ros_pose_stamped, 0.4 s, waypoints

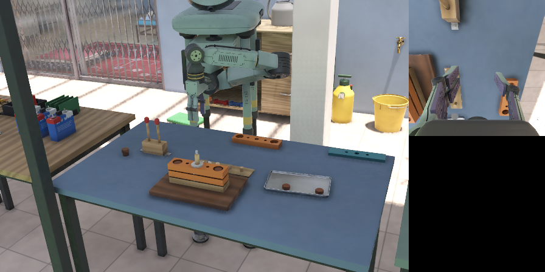R 541 9 169, 0 -1 -100, -97 23 -1, 70. Base. Camera 2139 460 826, -88 -24 -42, -23 97 -6
pose: {position: {x: 0.5410, y: 0.0087, z: 0.1685}, orientation: {x: -0.621, y: 0.784, z: -0.004, w: 0.000}}
gripper: {position: 0.0698}
base: {forward: 0.0000, left: 0.0000, turn_left: 0.000}

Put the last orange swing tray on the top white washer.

pose: {position: {x: 0.4794, y: 0.1468, z: 0.1346}, orientation: {x: -0.620, y: 0.784, z: 0.000, w: 0.000}}
base: {forward: 0.0001, left: 0.0002, turn_left: 0.000}
